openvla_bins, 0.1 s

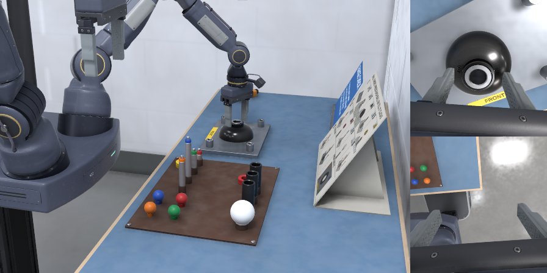R -176 -134 1011, -1 93 37, -24 36 -90, 110. L 103 -55 1885, -1 93 37, -69 27 -68, 69. Base. Camera 1482, 1 -93 -37

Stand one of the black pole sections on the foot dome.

128 128 128 128 128 128 255 129 123 120 128 128 128 121 128 128 128
